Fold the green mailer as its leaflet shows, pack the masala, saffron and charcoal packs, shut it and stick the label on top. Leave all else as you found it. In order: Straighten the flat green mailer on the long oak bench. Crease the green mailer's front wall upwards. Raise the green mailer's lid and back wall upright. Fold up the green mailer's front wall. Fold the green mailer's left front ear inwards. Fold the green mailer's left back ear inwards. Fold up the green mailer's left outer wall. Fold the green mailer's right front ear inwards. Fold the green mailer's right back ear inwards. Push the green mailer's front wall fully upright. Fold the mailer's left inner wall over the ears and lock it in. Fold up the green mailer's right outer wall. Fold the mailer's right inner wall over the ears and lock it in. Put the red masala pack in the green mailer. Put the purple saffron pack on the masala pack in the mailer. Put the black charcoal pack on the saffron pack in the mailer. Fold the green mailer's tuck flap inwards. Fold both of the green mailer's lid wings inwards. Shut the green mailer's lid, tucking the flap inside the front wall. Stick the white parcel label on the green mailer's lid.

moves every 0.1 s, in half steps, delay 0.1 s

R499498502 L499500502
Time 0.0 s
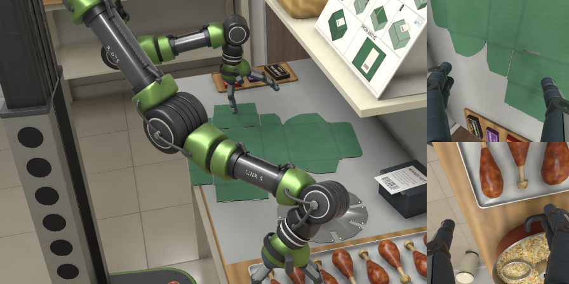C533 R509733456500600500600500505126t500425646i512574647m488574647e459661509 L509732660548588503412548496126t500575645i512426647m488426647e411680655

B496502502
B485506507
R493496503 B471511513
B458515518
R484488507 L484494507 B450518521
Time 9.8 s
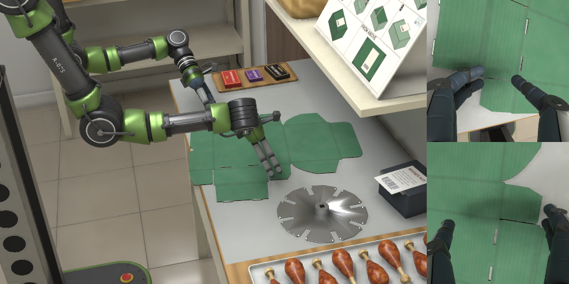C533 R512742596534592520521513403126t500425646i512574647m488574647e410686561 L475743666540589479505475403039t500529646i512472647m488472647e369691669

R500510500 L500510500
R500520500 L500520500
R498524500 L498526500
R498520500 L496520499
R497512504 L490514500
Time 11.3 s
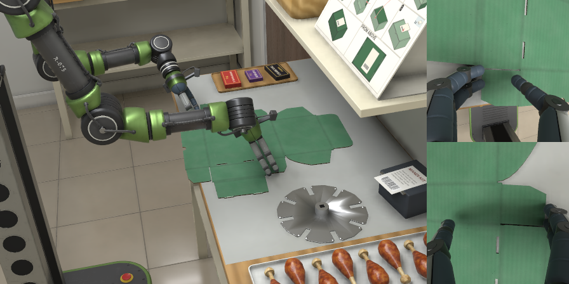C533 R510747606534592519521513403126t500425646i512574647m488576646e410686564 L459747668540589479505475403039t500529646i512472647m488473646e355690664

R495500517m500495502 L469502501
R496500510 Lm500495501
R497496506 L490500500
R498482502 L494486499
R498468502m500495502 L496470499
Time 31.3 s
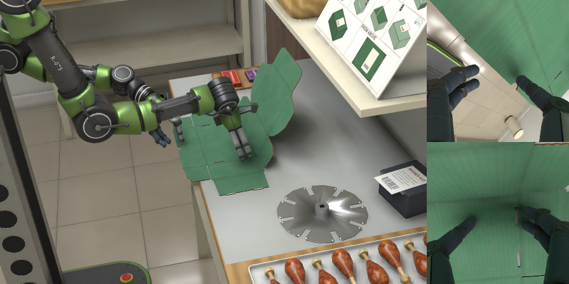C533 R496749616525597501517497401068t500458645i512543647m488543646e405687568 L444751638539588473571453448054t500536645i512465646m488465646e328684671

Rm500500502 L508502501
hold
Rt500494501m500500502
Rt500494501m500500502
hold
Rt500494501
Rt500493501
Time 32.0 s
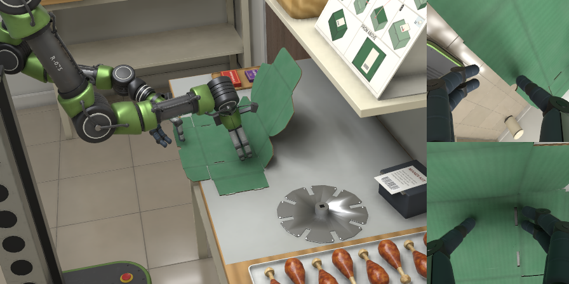C533 R496749616525597501517497401068t500457646i512543647m488542647e405687568 L444751638539588473571453448054t500536645i512465646m488465646e329684670

L508502499
L520502501
Rt500493501m500501502 L534502504
L545498507
Rt500492501m500502502 L545492507
Rm500502501 L534474505498498500500
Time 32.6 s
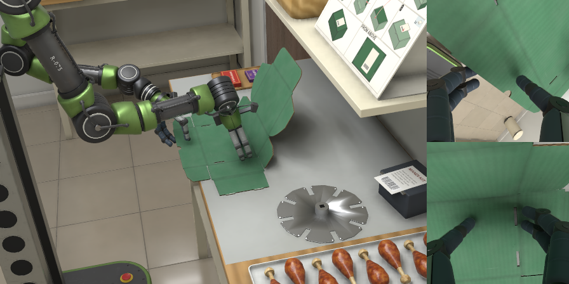C533 R496749616525597501517496401068t500457646i512543647m488542647e405687568 L450751639539588473571453448054t500536645i512465646m488465646e334686669

L521456506496498497500
Rt500492500m500503501 L517442505497500495500
L523438506497500493500i500504500
Rt500492500 L533440507497500493500i500506500
Rm500504501 L541446507497500495500
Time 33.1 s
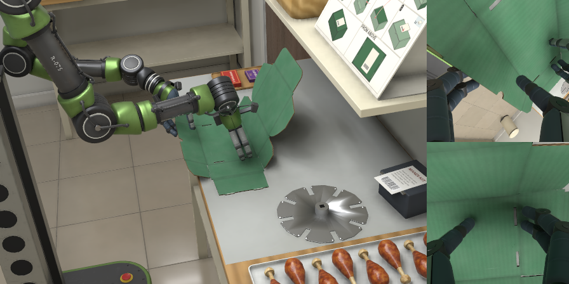C533 R496749616525597501515496401069t500456646i512543647m488542647e405687568 L454742640541586471570450450056t500536645i512460647m488465646e334686669

L551454510497500495500i500508500
Rt500492500 L559464512497502495500i500510499
Rm500505501 L565476511500502500500i500511499
L567490509505500505500i500512499
L567504509509500510500i500512499
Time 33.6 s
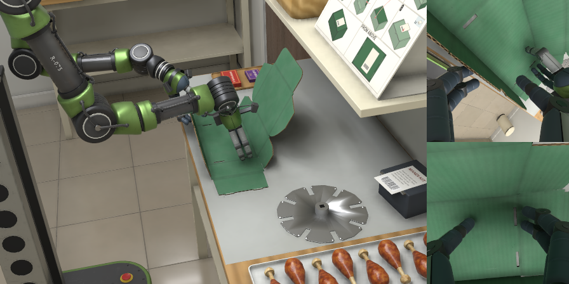C533 R496749616526597500515496401069t500456645i512543647m488542646e405687568 L465733642542585470570448451056t500536645i512460647m488465646e344689667

Rt500491501 L566514507510500512500i500512499
Rm500506502 L560522506510500514500i500512498
L554528505508500511500i500512498
L546532505507502507500i500510498
Rm500507501 L536532504
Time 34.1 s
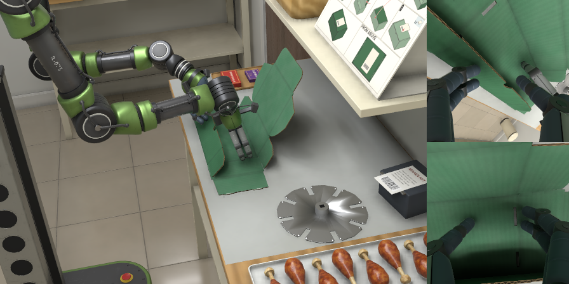C533 R496749616526597501515497401069t500456646i512543647m488541647e405687568 L475737643535590475574457448053t500536645i512467646m488465646e356690667

L526526504i500506500
Rt500496500i500499500m500502501 L518524501500500500500i500503501
Rt500504500i500496500m500496500 Li500501503
Rt500510499i500492500m500492500 L514518500i500500503
Rt500514498i500491499m500490499 Li500498504
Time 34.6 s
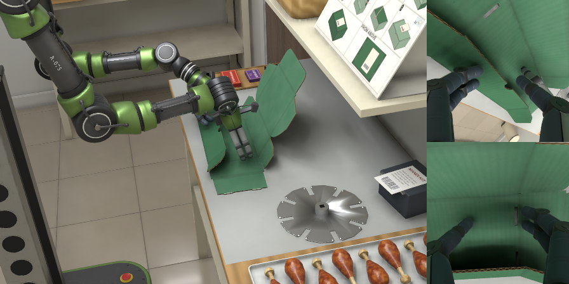C533 R496749616526596501515497401071t500454646i512541647m488543646e405687568 L478739644534591477575459448051t500536645i512471644m488465646e360691667

Rt500512499i500495499m500491500 L508514499i500497504
Rt500508500i500501500m500492500 L494498497i500495504
Rt500504501i500504501m500494501 L479486494497502495500i500494504
Rt500502501i500505501m500495501 L457476491491502490500i500492503
Rt500501501i500504500m500496501 L439472490488502486500i500492502
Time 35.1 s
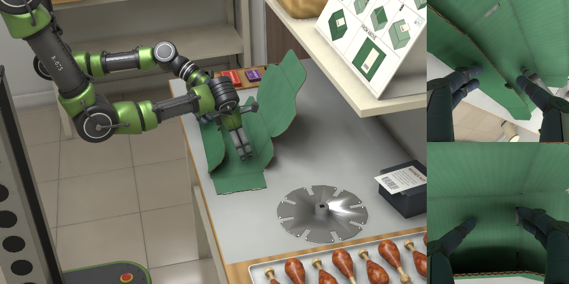C533 R496749616526597501516496401066t500458644i512537647m488545646e405687568 L477737644535590476574457448052t500536645i512469647m488465646e359691667

Ri500503500 L427478490486502484500i500494501
Rt500500501m500497501 L423490489488502484500i500496500
Ri500502500 L427508488493500491500
L437518490498500498500i500501498
Rt500499501m500498501 L459518491i500503498
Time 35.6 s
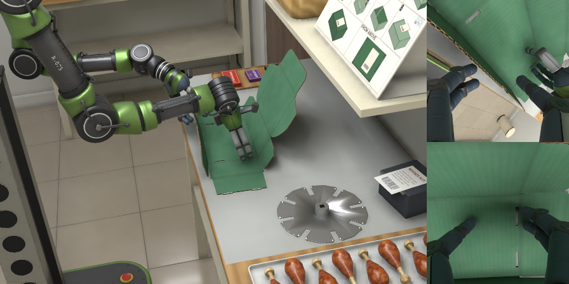C533 R496749616526597501516497401068t500458644i512541647m488544645e405687568 L462734641544585470569447451056t500536645i512461648m488465646e341688667

R495530495
Ri500501500
L502502498500500502500
L502502500
hold
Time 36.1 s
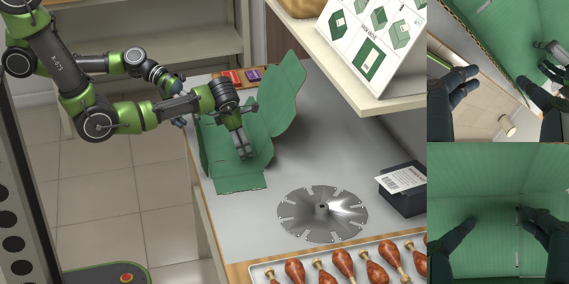C533 R496749616526597501516497401068t500458644i512542647m488544645e405687568 L457736641543585470569448450054t500536645i512464647m488465646e336687668

hold
L506506515502500502500
L508514538505500507500
L512520561507500509500
L513522571508500511500
L514522575508500511500
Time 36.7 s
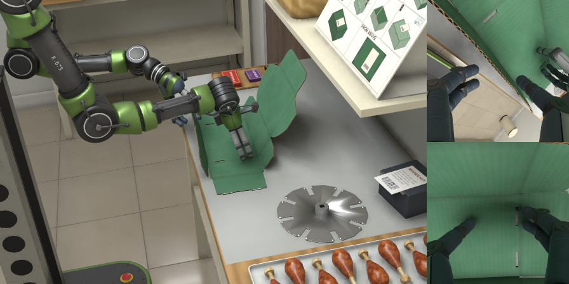C533 R496749616526597501516497401068t500458644i512542647m488544645e405687568 L458738647540587472571451449054t500536645i512464647m488465646e339688665

L514522575508500511500
L512524575508500511500
L514522575510500512500
L521518560508500511500
L532508538
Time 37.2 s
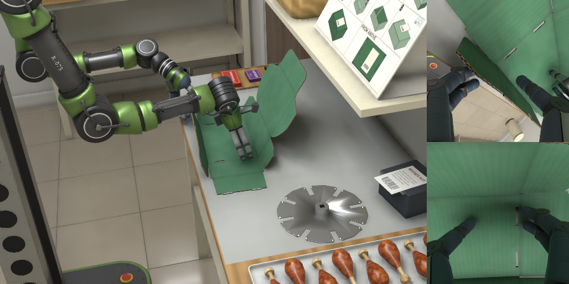C533 R496749616526597501516497401068t500458644i512542647m488544645e405687568 L460743662533591476574459447054t500536645i512464647m488465646e346689663

L538504518502506502500
L539500506502516500500
L540498503500526500500
L538498500500532500500
L537500496500532500500i500501500
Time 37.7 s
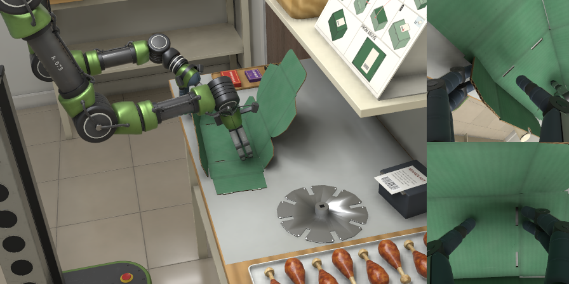C533 R496749616526597501516497401068t500458644i512542647m488544645e405687568 L467743667529593476571462440054t500536645i512464647m488465646e357691665

L536500490500534500500
L535498483500534500500
L536498480500534500500i500502500
L530498477500532500500
L525498472500532500500
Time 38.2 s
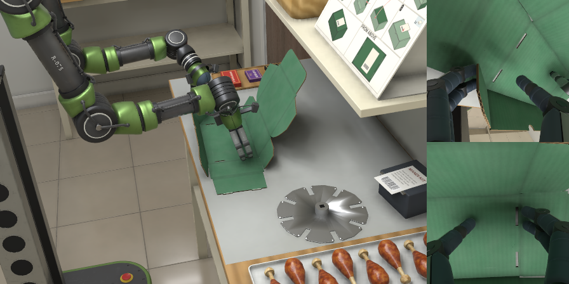C533 R496749616526597501516497401068t500458644i512542647m488544645e405687568 L474743665523593470554462425055t500536645i512464647m488465646e370690670

L519496469500532500500i500502500
L517496468500534500500
L516496462500534502500i500502500m500500501
L514494454500532502500
L507494446500528500500i500500499
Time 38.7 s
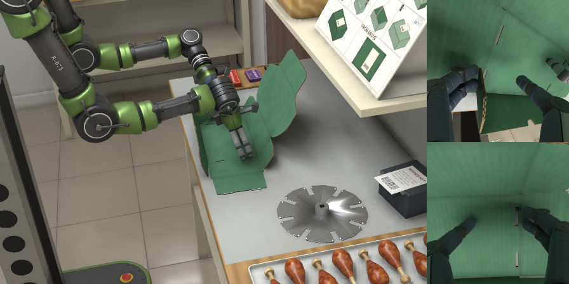C533 R496749616526597501516497401068t500458644i512542647m488544645e405687568 L478742657514593465533463413055t500536645i512465647m488463647e383688672

L499496443500526500500i500499500
L489500443500522500500
L482502446500520500500m500504499
L477506452500516500500
L474508459
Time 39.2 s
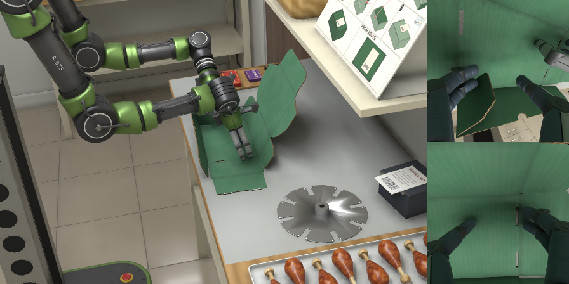C533 R496749616525597501516497401068t500458644i512542647m488544645e405687568 L477742646507593464517463409055t500536645i512465647m488463647e385688670

L478508472m500503500
L486504486498502502500m500503500
hold
L500502498
L502502500500500500500m500501500
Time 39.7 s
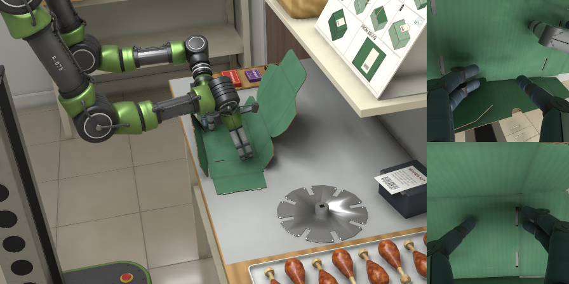C533 R496749616525597501516497401068t500458644i512542647m488544645e405687568 L473742641506593463514463408054t500536645i512464647m488466646e383689669

hold
hold
Lm500499500
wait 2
L512498512500496500500m500498500
L527494533500492500500
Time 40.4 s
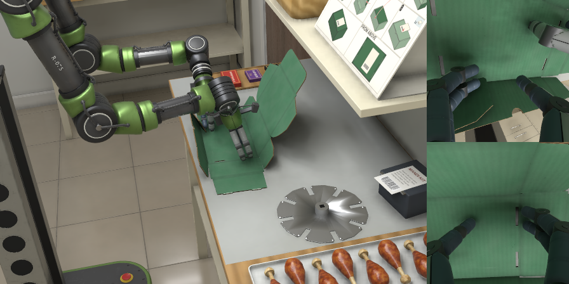C533 R496749616525597501516497401068t500458644i512542647m488544645e405687568 L473743641506593463514463408054t500536645i512464647m488466646e382689669

L535494556500484500500
L531496572500478500500
L513488571500478500500
L492468562
L490444563504488501500
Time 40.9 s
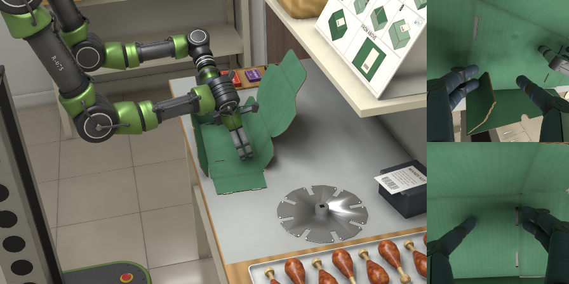C533 R496749616525597501516497401068t500458644i512542647m488544645e405687568 L478740655511593464525462411054t500536645i512464647m488465646e384688672

L502428573508482503500
L514436565508482503500
L516460541
L507484517
hold
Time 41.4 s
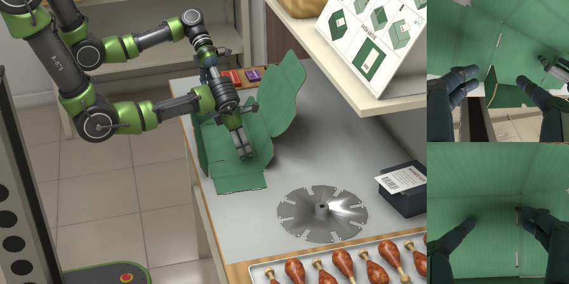C533 R496749616525597501516497401068t500458644i512542647m488544645e405687568 L479729666513594468534466412054t500536645i512464647m488465646e384688674

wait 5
L500502498
hold
hold
L501502504500498500500t500499500i500501500m500501500
L507510534498492500500t500491500i500509500m500509500
L513518567496484499500t500488500i500512500m500512500
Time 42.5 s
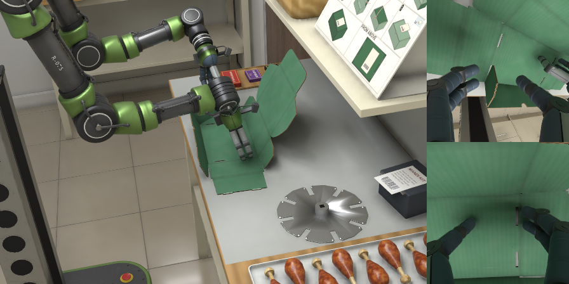C533 R496749616525597501516497401068t500458644i512542647m488544645e405687568 L479729667513594468535466413051t500534646i512466647m488466646e383688674

L526524589494478497500t500489500i500512500m500512500
L537526593494476497500t500492498i500506499m500506499
L559526574493478495500t500497500i500503500m500502500
L578524553491482494500t500493498i500505499m500505499
L596522534491484494500t500486495i500512497m500511497
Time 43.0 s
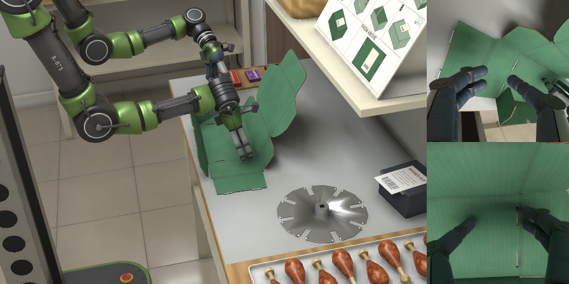C533 R496749616526597501516497401068t500458644i512542647m488544645e405687568 L488734684521592466547460421027t500522645i512478646m488478646e391686680

L604520521491488492500t500498500i500502500m500502500
L607522513493492495500t500506502i500497501m500497501
L604526509
L577544498
L542560489
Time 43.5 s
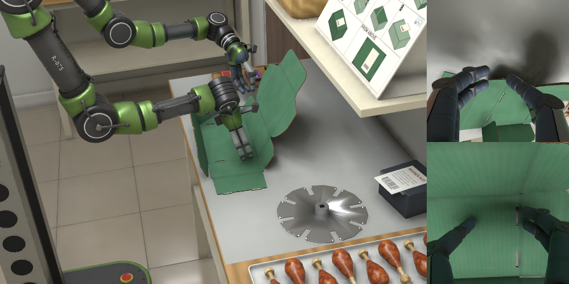C533 R496749616525597501516497401068t500458644i512542647m488544645e405687568 L510740687525589462550454426026t500522645i512479646m488479646e411675688

L504556476
L480532472
L462496473
L451468480
L436464483502496500500
